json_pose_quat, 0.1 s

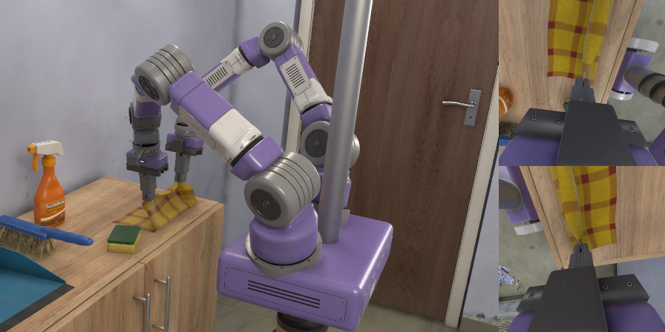R 464 -250 91, 0 14 -99, 100 0 0, 2. L 466 -80 90, 0 -14 -99, -100 1 0, 2. Camera -289 1208 668, 33 -89 -31, -92 -38 8
{"right": {"position": [0.464, -0.250, 0.091], "rotation": [0.048, -0.706, -0.704, -0.049], "gripper": 0.002}, "left": {"position": [0.466, -0.080, 0.090], "rotation": [0.049, 0.704, -0.707, 0.049], "gripper": 0.002}}

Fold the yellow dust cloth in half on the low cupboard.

{"right": {"position": [0.489, -0.248, 0.075], "gripper": 0.003}, "left": {"position": [0.495, -0.078, 0.075], "rotation": [0.050, 0.704, -0.707, 0.049], "gripper": 0.003}}
